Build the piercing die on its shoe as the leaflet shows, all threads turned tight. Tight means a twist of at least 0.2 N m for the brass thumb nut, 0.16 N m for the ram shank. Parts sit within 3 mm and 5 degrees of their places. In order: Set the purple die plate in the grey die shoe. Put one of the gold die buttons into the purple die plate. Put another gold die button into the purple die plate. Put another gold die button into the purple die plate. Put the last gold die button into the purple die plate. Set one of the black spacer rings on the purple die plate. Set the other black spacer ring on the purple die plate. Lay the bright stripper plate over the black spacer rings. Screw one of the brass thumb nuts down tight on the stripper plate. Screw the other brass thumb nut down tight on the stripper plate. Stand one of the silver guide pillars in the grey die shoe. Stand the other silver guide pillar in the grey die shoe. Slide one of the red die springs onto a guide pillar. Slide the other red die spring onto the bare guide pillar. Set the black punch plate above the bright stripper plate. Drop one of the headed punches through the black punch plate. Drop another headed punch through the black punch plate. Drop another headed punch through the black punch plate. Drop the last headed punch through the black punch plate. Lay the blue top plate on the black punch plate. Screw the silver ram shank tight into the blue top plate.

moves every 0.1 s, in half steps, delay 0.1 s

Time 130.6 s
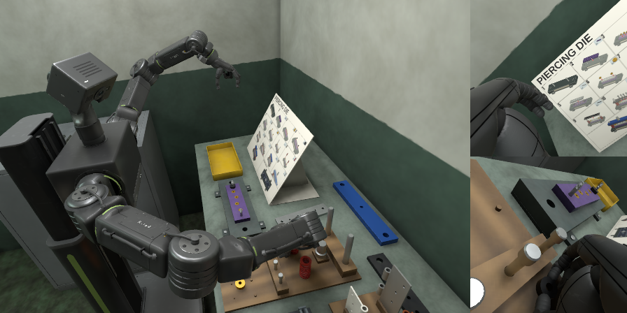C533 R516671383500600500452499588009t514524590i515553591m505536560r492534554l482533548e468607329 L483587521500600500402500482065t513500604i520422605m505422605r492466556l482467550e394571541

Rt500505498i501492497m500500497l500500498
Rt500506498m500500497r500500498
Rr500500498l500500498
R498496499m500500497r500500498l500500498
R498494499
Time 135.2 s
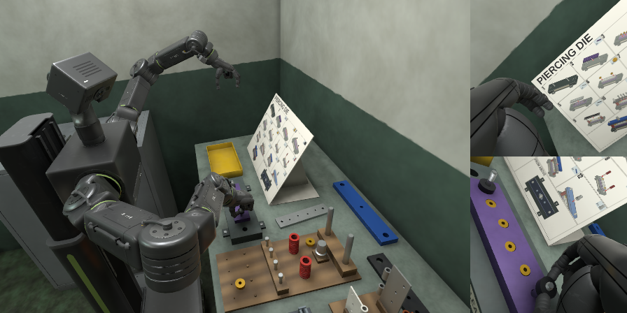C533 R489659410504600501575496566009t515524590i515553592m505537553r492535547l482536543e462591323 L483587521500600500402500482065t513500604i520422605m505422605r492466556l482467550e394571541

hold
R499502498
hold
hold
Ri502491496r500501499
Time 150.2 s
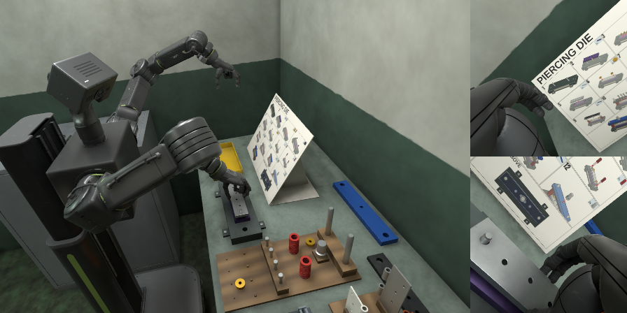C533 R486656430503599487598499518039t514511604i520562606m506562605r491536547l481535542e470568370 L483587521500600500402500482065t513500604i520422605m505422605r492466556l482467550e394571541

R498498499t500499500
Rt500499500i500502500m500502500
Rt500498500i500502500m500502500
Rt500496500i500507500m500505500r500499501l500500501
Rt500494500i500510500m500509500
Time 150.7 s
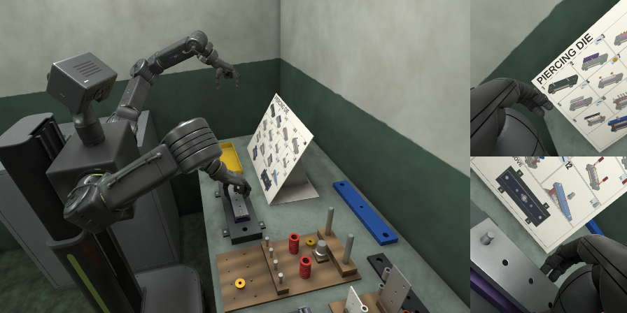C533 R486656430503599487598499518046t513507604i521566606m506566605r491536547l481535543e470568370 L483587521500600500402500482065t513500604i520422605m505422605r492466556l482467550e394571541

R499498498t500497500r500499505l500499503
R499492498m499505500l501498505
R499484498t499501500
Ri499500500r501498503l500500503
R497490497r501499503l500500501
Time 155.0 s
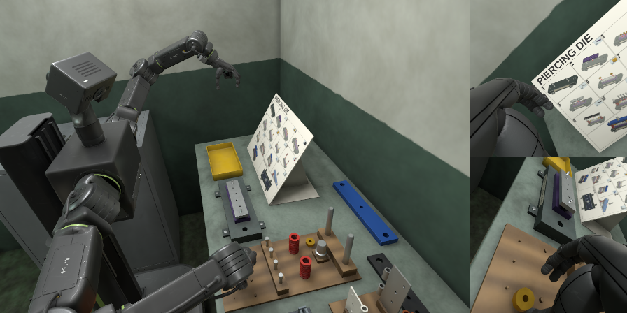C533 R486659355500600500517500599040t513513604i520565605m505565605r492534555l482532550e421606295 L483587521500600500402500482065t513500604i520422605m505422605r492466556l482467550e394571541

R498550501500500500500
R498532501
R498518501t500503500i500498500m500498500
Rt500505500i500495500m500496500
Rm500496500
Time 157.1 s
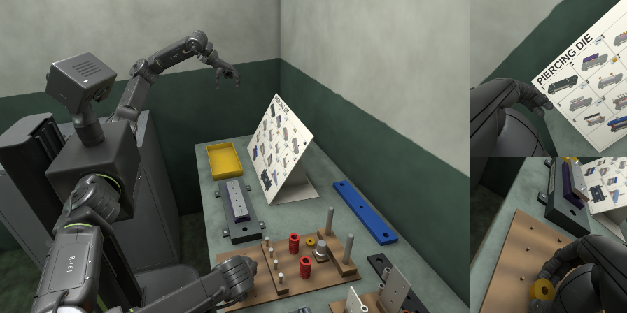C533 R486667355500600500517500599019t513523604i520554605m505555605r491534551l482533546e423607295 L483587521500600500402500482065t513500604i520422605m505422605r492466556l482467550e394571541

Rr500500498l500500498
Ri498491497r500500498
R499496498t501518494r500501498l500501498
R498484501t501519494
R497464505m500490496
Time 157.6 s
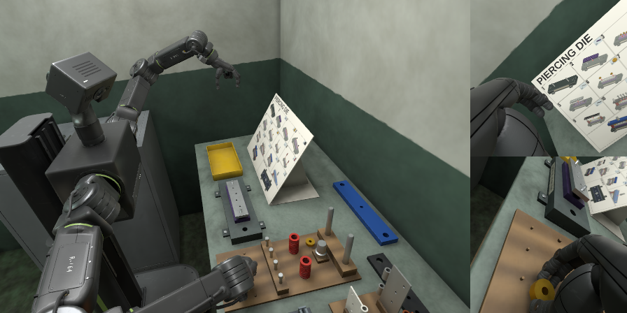C533 R486666355500600500517500599019t513523604i519553605m504554605r492534548l482533544e423607295 L483587521500600500402500482065t513500604i520422605m505422605r492466556l482467550e394571541

R497452528500494500500
R495450564500482500500t501520493r500501499l500501500
R494454599500472500500t502521493i499490497
R492460621500468500500
R492462629500466500500t501521493r499501499l500501499e598452547
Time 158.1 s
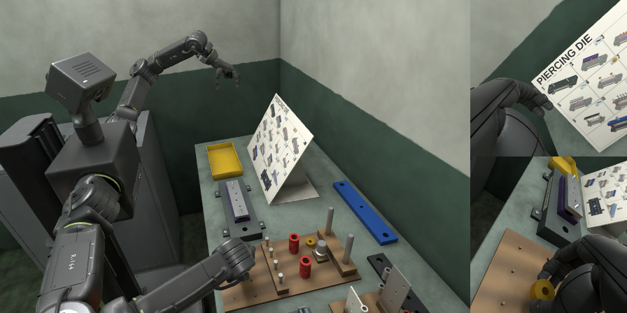C533 R486658366500600500507500600018t513523604i520553605m504554605r492535547l482535543e431602298 L483587521500600500402500482065t513500604i520422605m505422605r492466556l482467550e394571541

R491464631502466499500
R491464631502464499500
R491466631502464499500
R491466633502464499500e599458589
R491466633502464499500e594458598
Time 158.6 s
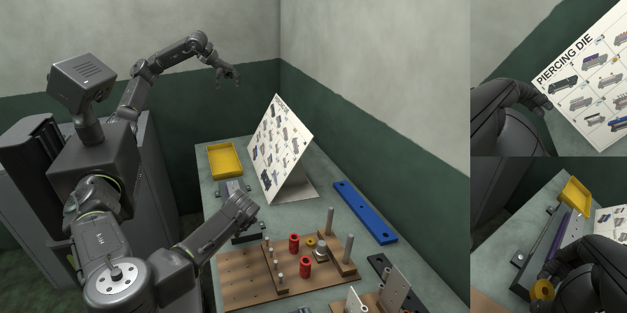C533 R484651393500600499482500598018t513523604i520553605m504554605r491536547l481535542e452593312 L483587521500600500402500482065t513500604i520422605m505422605r492466556l482467550e394571541

R491466633502464499500
R491466633502466499500
R491466633502466499500
R491466631502466499500e563480623
R491466631502464499500
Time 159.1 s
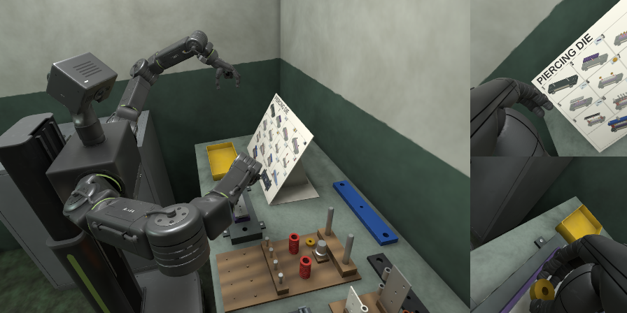C533 R483644420500600499458501591018t513523604i520553605m504554605r491536547l481535542e469587335 L483587521500600500402500482065t513500604i520422605m505422605r492466556l482467550e394571541

R491468633502464499500
R493484624502466499500
R494516605502472499500e530524616
R494542574502480499500e520528588
R497552542
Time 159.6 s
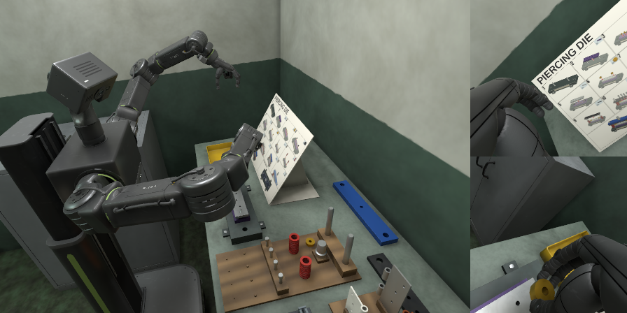C533 R482641445500600499438500578018t513523604i520553605m504554605r491536547l481535542e477588361 L483587522500600500402500482065t513500604i520422605m505422605r492466556l482467550e394571541

R499546517
R499530502
hold
hold
R499500498
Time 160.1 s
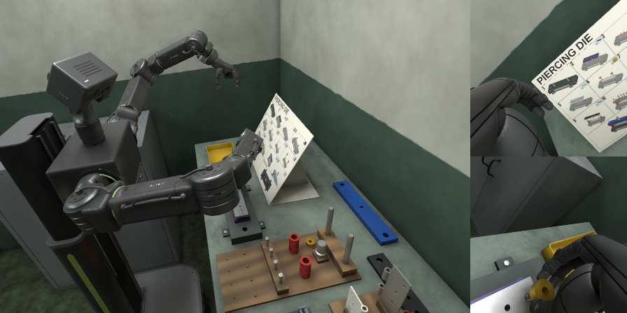C533 R482649449500600500435500576018t513523604i520553605m504554605r491536547l481535542e478592364 L483587521500600500402500482065t513500604i520422605m505422605r492466556l482467550e394571541

hold
hold
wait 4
Re504526499
Re506552490
Re507564494
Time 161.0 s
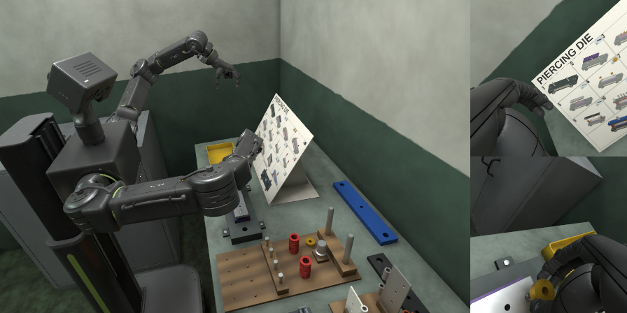C533 R482649449500600500435500576018t513523604i520553605m504554605r491536547l481535542e478595363 L483587521500600500402500482065t513500604i520422605m505422605r492466556l482467550e394571541

R497500497502500499500e504554493
R495502495
R495502495
R495504497
R497506497
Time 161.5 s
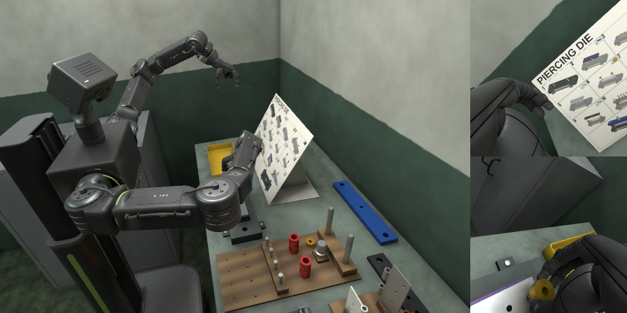C533 R481650449500600501435500576018t513523604i520553605m504554605r491536547l481535542e479602362 L483587521500600500402500482065t513500604i520422605m505422605r492466556l482467550e394571541

R498510499
R499512498
R499514498500502500500
R499510498500536500500
R499506498500580500500
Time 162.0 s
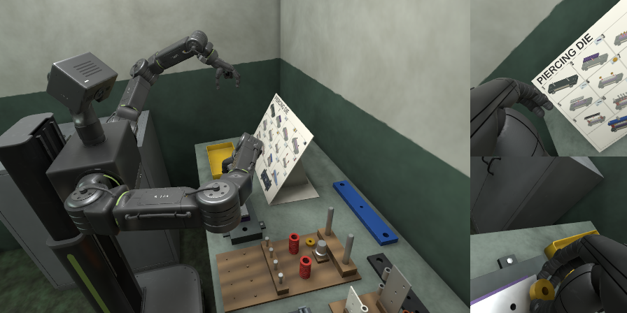C533 R481652449500600500438500579018t512523604i520553605m504554605r491536547l481535542e479603361 L483587521500600500402500482065t513500604i520422605m505422605r492466556l482467550e394571541

R499502498499614498500
R499502498502626499500
R499502498502626499500e486426479
R499502498502624501500e493456496
R499502498502626501500
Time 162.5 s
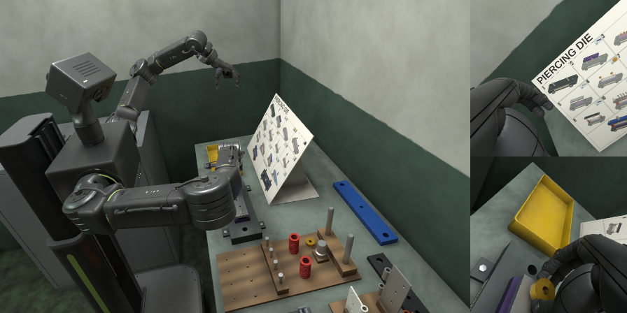C533 R481652449501600499517501599018t512523604i520553605m504555605r491536547l481535542e476590354 L483587522500600500402500482065t513500604i520422605m505422605r492466556l482467550e394571541

R499502498504632499500m501489495
R501502498503638497500e507486569
R499502498503642497500e495448609
R499502498501644498500e477408639
R499502496499644498500e451386661
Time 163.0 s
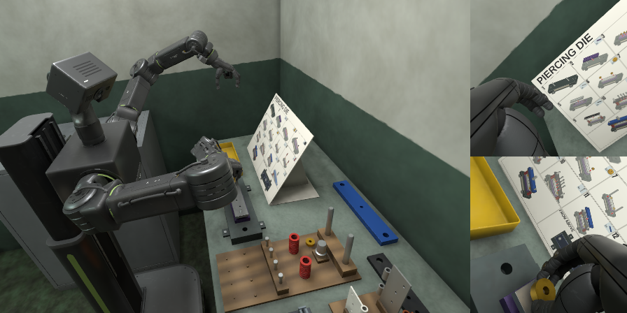C533 R482652449499600500590501543018t511523604i520553605m506555605r491536547l481535542e476583369 L483587521500600500402500482065t513500604i520422605m505422605r492466556l482467550e394571541

R501500496497632497500e437394655
R500496494499592496500t505520493e443422609
R500494494
Re480478524
hold
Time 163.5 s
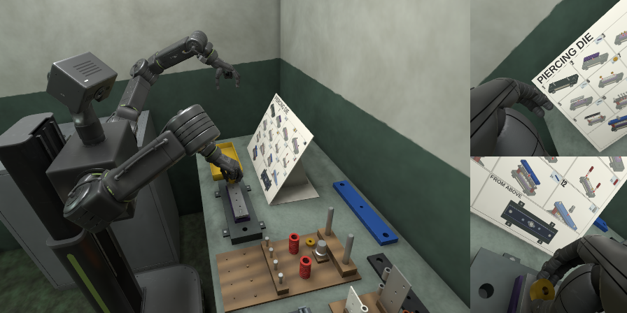C533 R482652449500600500599500484019t513523604i520553605m506555605r491536547l481535542e467568389 L483587522500600500402500482065t513500604i520422605m505422605r492466556l482467550e394571541

hold
R499496498
hold
Rt501519494i498491497m499491497
Rt500509498i499496499m499496499
R499498498t500499500i500501500m500501500
R499500498
Rt500499500i500502500m501502500
R510502506500496500500t500499500i500502500m500502500
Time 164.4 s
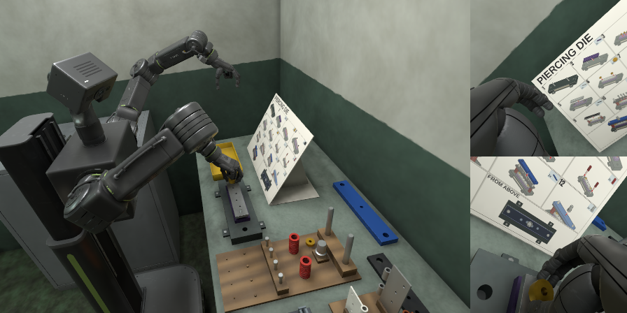C533 R482652449501600500599499484022t513520604i520555605m506556605r491536547l481535542e466567389 L483587521500600500402500482065t513500604i520422605m505422605r492466556l482467550e394571541

R523502516501492502500t500497500i500504500m500504500
R538502518501486502500t500492500i500509500m500508500r500499504l500499503
R549502511500484500500t500494499m500507500r500499503l501497503
R546502493502484499500t501497499i500506500m499505500r500498506l500499504
R537500477502484499500t500502499r500500503l501498503
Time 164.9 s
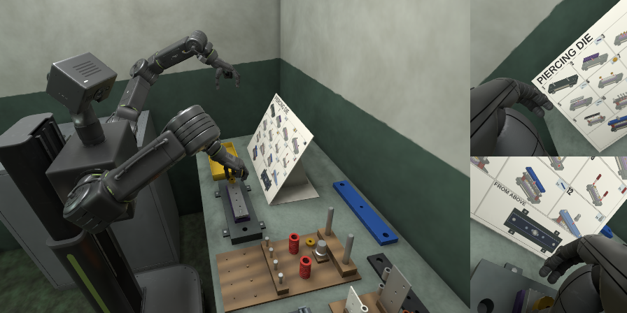C533 R488652452500600500600500491044t514507604i520564605m506564605r491535550l482533545e468570388 L483587522500600500402500482065t513500604i520422605m505422605r492466556l482467550e394571541

R519500464502484499500t498507500r500500503
R500500456500484500500t494509500r500500502l501499502e503488460
R479500462500484500500t491509500
R465500470499482498500t485505501r500500502l500500501
R456502491500480500500t484496502l500500501
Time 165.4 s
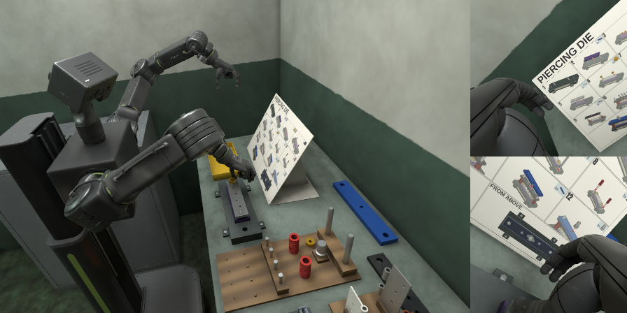C533 R491652447500600501600500501030t526523602i520565605m505565605r491534554l482532548e469568381 L484587522500600500402500482065t513500604i520422605m505422605r492466556l482467550e394571541

R454504515498480501500t484487503r500500501
R468504534498482501500t485481502
R486504546498482501500t492479501r500499501l500501501
R509502541500482500500t500484501
R527500530502484499500t505491501e516530498
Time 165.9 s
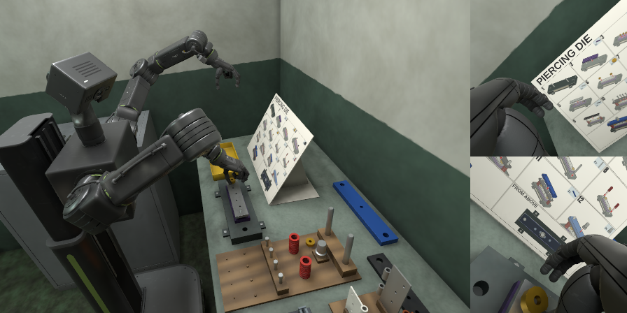C533 R485653451500600500599500514042t499510603i520565605m505565605r491534555l482533550e469569384 L483587521500600500402500482065t513500604i520422605m505422605r492466556l482467550e394571541

R536500509502484499500t510499502e521532478
R536500488502484499500t513506502e522534461
R528500474500484500500t512514502e522532446
R517502464499484498500t506520501e517526443
R498502463499484498500t498525500e511514449
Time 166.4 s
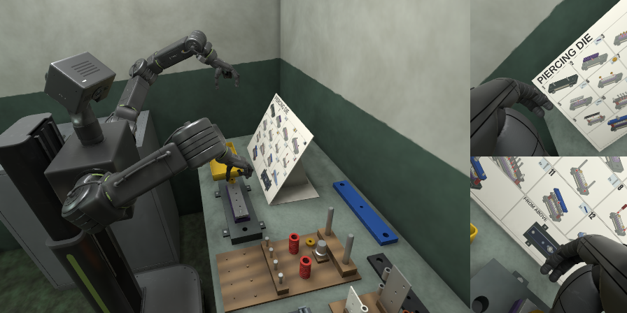C533 R490652452499600500597501525059t520493604i520565605m505565605r491534556l482533550e473575376 L482586522500600500402500482065t513500604i520422605m505422605r492466556l482467550e394571541

R481502468501484498500t492528499e502502464
R470502483502482499500t486530498
R468502503500482500500t487529497
R474502526500482500500t491526496
R485500542500484500500t496520496
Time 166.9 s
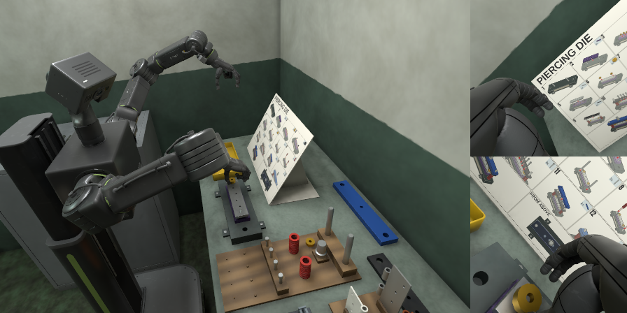C533 R485653448500600500593500537039t511513603i520565605m505565605r491534556l482533550e473575373 L483587521500600500402500482065t513500604i520422605m505422605r492466556l482467550e395571541

R504498543500484500500t501517497
R521498538502484499500t508516498
R534498526502484499500t513519499
R541498511502484499500t517524499
R536500496502484499500t520530498e510522468
